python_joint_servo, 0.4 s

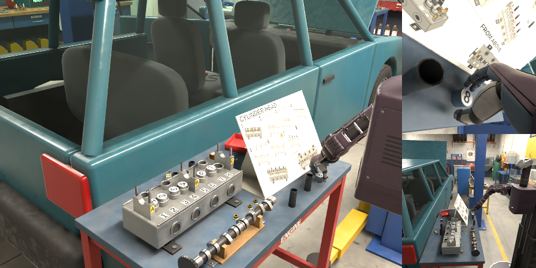R joints 59 70 -113 79 18 -36 96, 402 -516 825, -12 -21 -97, 87 -50 0, 42, tips 12 12 104, 20 67 105, 5 67 105, -8 34 55, -18 33 50. Torso joints 778. Base. Camera -65 743 1559, 58 -70 -41, -76 -64 2
arm.servo_j([1.025, 1.221, -1.974, 1.373, 0.319, -0.624, 1.673])
arm.gripper.move(0.042)
arm.move_thumb(0.012, 0.012, 0.104)
arm.move_index(0.020, 0.067, 0.105)
arm.move_middle(0.005, 0.067, 0.105)
arm.move_ring(-0.008, 0.034, 0.055)
arm.move_little(-0.018, 0.033, 0.050)
torso.move(0.778)
base.move(0.000, 0.000, 0.000)

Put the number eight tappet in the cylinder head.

arm.servo_j([1.025, 1.221, -1.974, 1.373, 0.320, -0.624, 1.672])
arm.gripper.move(0.026)
arm.move_thumb(0.012, 0.020, 0.105)
arm.move_index(0.020, 0.057, 0.105)
arm.move_middle(0.005, 0.058, 0.105)
